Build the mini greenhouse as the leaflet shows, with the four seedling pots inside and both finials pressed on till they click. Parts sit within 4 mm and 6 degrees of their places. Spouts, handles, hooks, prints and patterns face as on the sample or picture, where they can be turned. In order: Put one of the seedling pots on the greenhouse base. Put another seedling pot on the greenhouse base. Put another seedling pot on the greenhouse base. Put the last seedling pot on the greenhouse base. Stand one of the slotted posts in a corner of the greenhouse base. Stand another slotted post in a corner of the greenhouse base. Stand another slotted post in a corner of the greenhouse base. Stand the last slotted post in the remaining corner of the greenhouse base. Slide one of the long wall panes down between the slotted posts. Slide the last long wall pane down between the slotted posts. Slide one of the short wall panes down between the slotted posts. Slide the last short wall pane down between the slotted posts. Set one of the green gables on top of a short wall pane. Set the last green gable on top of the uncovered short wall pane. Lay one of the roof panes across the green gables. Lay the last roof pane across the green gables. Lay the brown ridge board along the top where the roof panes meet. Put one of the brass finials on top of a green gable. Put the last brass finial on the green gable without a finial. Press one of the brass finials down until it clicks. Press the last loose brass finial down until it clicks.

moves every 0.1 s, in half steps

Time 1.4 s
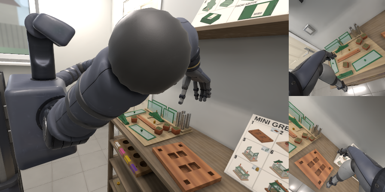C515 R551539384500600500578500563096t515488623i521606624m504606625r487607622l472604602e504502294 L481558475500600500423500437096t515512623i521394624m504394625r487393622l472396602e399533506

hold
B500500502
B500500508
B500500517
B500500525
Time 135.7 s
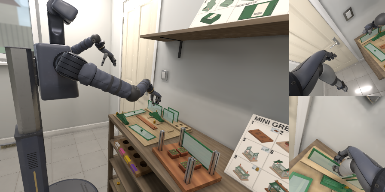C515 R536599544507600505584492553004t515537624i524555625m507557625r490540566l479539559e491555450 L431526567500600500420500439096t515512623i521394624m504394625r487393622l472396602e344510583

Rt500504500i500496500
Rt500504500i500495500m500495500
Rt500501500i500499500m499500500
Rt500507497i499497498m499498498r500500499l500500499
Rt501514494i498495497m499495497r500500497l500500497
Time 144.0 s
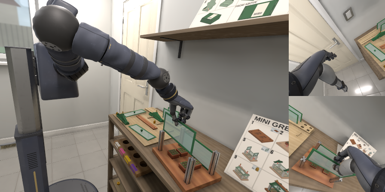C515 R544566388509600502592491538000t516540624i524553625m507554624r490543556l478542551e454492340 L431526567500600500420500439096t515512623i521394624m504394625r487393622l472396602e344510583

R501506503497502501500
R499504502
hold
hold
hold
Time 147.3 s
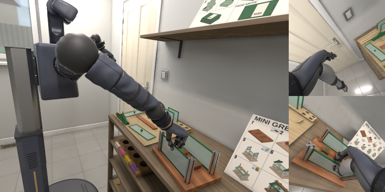C515 R544596388509600501593492537003t515538624i525555625m507556625r490543556l478542551e464504340 L431526567500600500420500439096t515512623i521394624m504394625r487393622l472396602e344510583

Rt500495500i500506500m500505500r500499502l500499501
Rm500504500r500500504l501497503
Ri499504500m500503500r500499504l500499504
Rr500498506l500499503
Rt500499500r500498505l500499506
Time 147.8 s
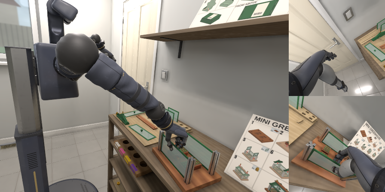C515 R544596388509600501593492537013t515533624i524561625m507561625r490541562l478540555e464504340 L431526567500600500420500439096t515512623i521394624m504394625r487393622l472396602e344510583

R500488500r500499504
R500468500
R500450509r500500502
R502436525
R508440550500498500500
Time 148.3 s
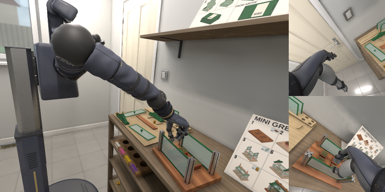C515 R545584391509600501593491537014t515532624i524561625m507561625r490540566l478539559e462500340 L431526567500600500420500439096t515512623i521394624m504394625r487393622l472396602e344510583

R515454577
R521474598500496500500
R523492605500494500500
R524502607
R522506607502496501500
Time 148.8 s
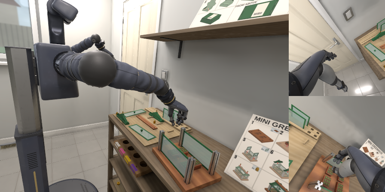C515 R550580419508600501591492540014t515532624i524561625m507561625r490540566l478539559e474513345 L431526567500600500420500439096t515512623i521394624m504394625r487393622l472396602e344510583

R521508608502494501500
R522508607
R522508607500496500500
R522508607501494498500e558566581
R521510608501494498500e551556585
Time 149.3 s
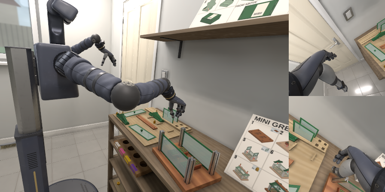C515 R556582445508600502589492544014t515532624i524561625m507561625r490540566l478539559e491535363 L431526567500600500420500439096t515512623i521394624m504394625r487393622l472396602e344510583

R521508608e548546592
R520508606500496500500e540544595
R520508606500494500500e535536597
R520510606e530526599
R522508607501496498500
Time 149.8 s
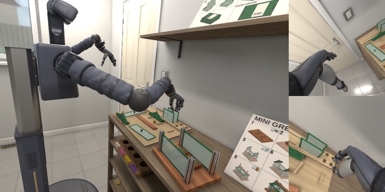C515 R562584475507600502587493548014t515532624i524561625m507561625r490540566l478539559e502545389 L431526567500600500420500439096t515512623i521394624m504394625r487393622l472396602e344510583

R522508607503494499500
R522510607
R521510604501496498500
R520512601501496498500
R517516583501496498500
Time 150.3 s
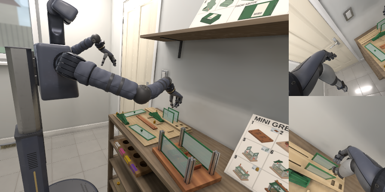C515 R567587505507600503585492552014t515532624i524561625m507561625r490540566l478539559e504547420 L431526567500600500420500439096t515512623i521394624m504394625r487393622l472396602e344510583

R511520553
R507516527
R503508508
R501502498
hold
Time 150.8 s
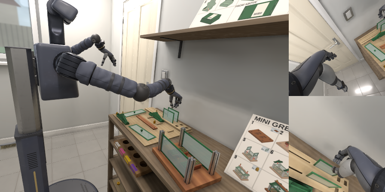C515 R569590512508600504585492553014t515532624i524561625m507561625r490540566l478539559e503547429 L431526567500600500420500439096t515512623i521394624m504394625r487393622l472396602e344510583

hold
R500512500502500501500
R501524498
R499530497501500503500
R501528498
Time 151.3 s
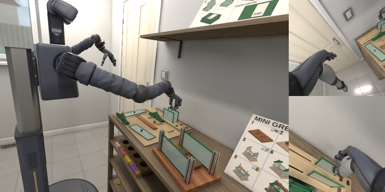C515 R569595512506600504585492553014t515532624i524561625m507561625r490540566l478539559e502549429 L431526567500600500420500439096t515512623i521394624m504394625r487393622l472396602e344510583

R500526500
R499522502
R498514499
hold
hold
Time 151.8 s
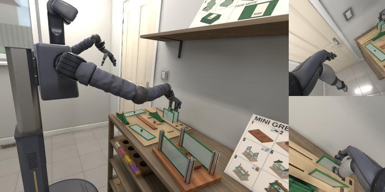C515 R569599512506600504585492553014t515532624i524561625m507561625r490540566l478539559e501551429 L431526567500600500420500439096t515512623i521394624m504394625r487393622l472396602e344510583

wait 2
Rt500503500i500497500m500497500
Rt500504500i500496500m500496500
Ri500496500m500496500
Rt500504500i500496500m500496500
Rt500504500i500496500m500496500
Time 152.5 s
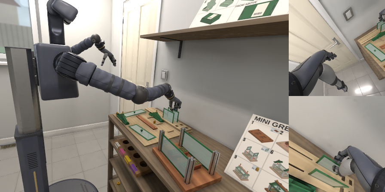C515 R569599512506600504585492553004t516537624i524556625m507556625r490540566l478539559e501551429 L431526567500600500420500439096t515512623i521394624m504394625r487393622l472396602e344510583

Ri500496500m500496500
Rt499504500i500495500m500495500
Rt500502499i500499499m499499499
Rt501509496i499497498m499497498r500500498l501501499
Rt502516493i498495497m499495496r500500497l501501497
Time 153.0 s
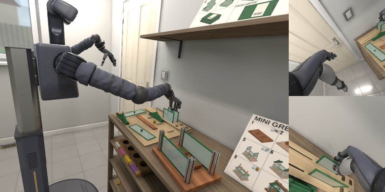C515 R569599512506600504585492553000t515539624i524554625m506554625r490540565l479539559e501551429 L431526567500600500420500439096t515512623i521394624m504394625r487393622l472396602e344510583

Rt502517493i498493497m499493496
Rt501515495r500500497
Rr500500497l500500498
Rt502514495m500493497l500500498
Rr500500497l500500498
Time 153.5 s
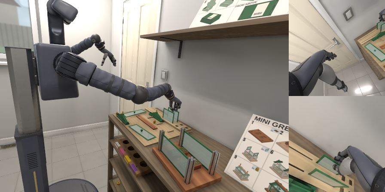C515 R569599512506600504585492553000t515541624i523554625m506554625r490540561l479540555e501551429 L431526567500600500420500439096t515512623i521394624m504394625r487393622l472396602e344510583

R500496500l500501498
R500482500r500501497l500501498
R501466498e508482493
R505452485500504500500r499501498l500501498e513476482
R510444467500512500500
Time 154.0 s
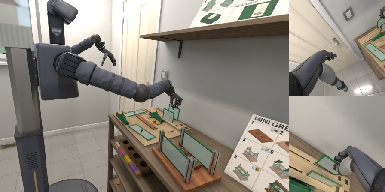C515 R569593511506600504585492552000t515540624i523554625m506554625r490541558l479541552e503548427 L431526567500600500420500439096t515512623i521394624m504394625r487393622l472396602e344510583

R519438443500520500500
R525436426500526500500r500501499
R526436415500528500500
R524440410499530502500
R520446408499532502500
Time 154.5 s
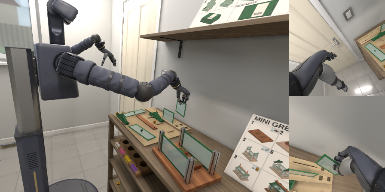C515 R576576491507600503595492530000t515540624i523554625m506554625r490542556l478541551e506542414 L431526567500600500420500439096t515512623i521394624m504394625r487393622l472396602e344510583

R516450406500534500500
R512456400500534500500e502478442
R510462397499536502500e500478443
R508468396499536502500e496482446
R505472397500536500500
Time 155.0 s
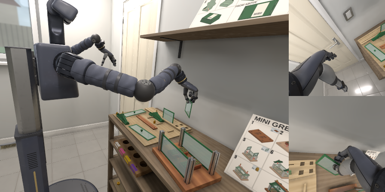C515 R579563460508600501599492493000t515540624i523554625m506554625r490542556l478541551e506537398 L431526567500600500420500439096t515512623i521394624m504394625r487393622l472396602e344510583

R502478395500538500500
R498482394499538502500
R495488395499536502500
R493492394499536502500
R492494393497538501500
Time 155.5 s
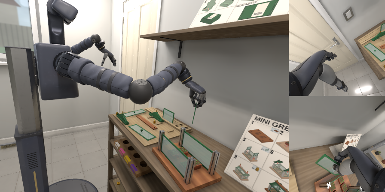C515 R578560430507600498591493458000t515540624i523554625m506554625r490542556l478541551e502535383 L431526567500600500420500439096t515512623i521394624m504394625r487393622l472396602e344510583

R491498395497538501500
R489502394500536500500
R486504395500536500500e476482447
R484506394500538500500
R484508394500538500500
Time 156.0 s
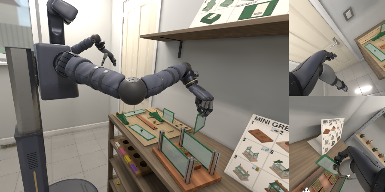C515 R575561401506600496570493429000t515540624i523554625m506554625r490542556l478541551e496531369 L431526567500600500420500439096t515512623i521394624m504394625r487393622l472396602e344510583

R484508394499538502500
R486508395499536502500
R487510398500536500500
R486512406500534500500t501514494r500501499
R488516431499524502500
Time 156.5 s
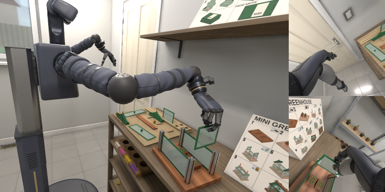C515 R571564374504600494543493410000t515541624i523554625m506554625r490543556l478541551e489528359 L431526567500600500420500439096t515512623i521394624m504394625r487393622l472396602e344510583

R493520457499514502500
R498514481498508499500
R500504496498502499500
hold
hold
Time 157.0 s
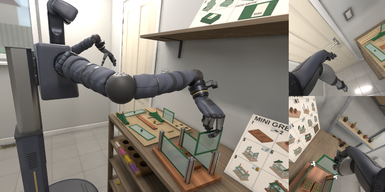C515 R570566370503600493539493408000t515541623i523554625m506554625r490543556l478541551e488527357 L431526567500600500420500439096t515512623i521394624m504394625r487393622l472396602e344510583

R497502501
R497504501497498501500
R497504503496496500500
hold
R497502501
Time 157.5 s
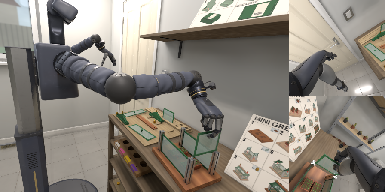C515 R570567370503600491541491409000t515541623i523554625m506554625r490543556l478541551e487527357 L431526567500600500420500439096t515512623i521394624m504394625r487393622l472396602e344510583

hold
R500500500
Rt500513495m499492496
hold
R500504500
R500508500
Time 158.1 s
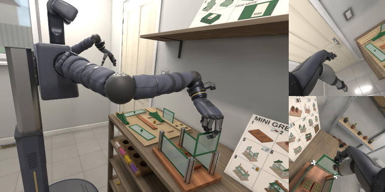C515 R570568370503600492541491409000t515540623i523554625m506553625r490543556l478541551e487527357 L431526567500600500420500439096t515512623i521394624m504394625r487393622l472396602e344510583

R500508500
R500506500
R500504500
hold
hold
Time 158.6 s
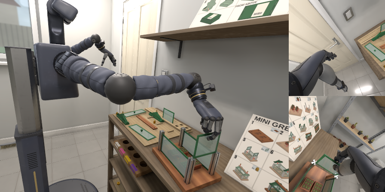C515 R570569370503600492541491409000t515540623i523554625m506553625r490543556l478541551e487528357 L431526567500600500420500439096t515512623i521394624m504394625r487393622l472396602e344510583

R500518500
R500538500
R500550500499498502500
R498554499
R498556499
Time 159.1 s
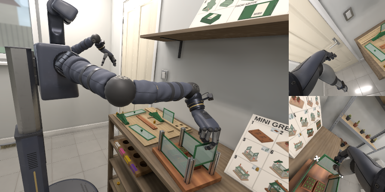C515 R570581370503600491542491410000t515540623i523554625m506553625r490543556l478541551e487529357 L431526567500600500420500439096t515512623i521394624m504394625r487393622l472396602e344510583

R500556500
R499552502500498500500
R499546502
R500534500
R500524500
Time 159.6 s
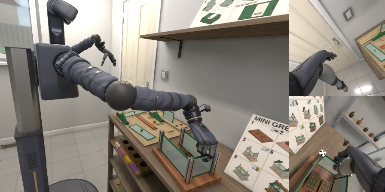C515 R570593370502600491542491410000t515540623i523554625m506553625r490543556l478541551e488533358 L431526567500600500420500439096t515512623i521394624m504394625r487393622l472396602e344510583

R497516501
R497514501
R500508500
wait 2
Rt501510497i499494498m500494497
Rt500503499i500498499m500498499
Rt500499500i500501500m500501500
Rt500498500i500502500m500502500
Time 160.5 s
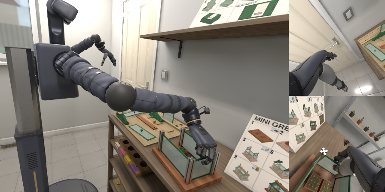C515 R570596370503600491542491410000t515539624i524554625m506553625r490543556l478541551e488534359 L431526567500600500420500439096t515512623i521394624m504394625r487393622l472396602e344510583

Rt500497500i500504500m500504500
Rt500496500i500504500m500504500
Rm500504500r500500501
Rt500497500i500503500m500504500r500499502l500499504
Rt500498500r500498506l500499503
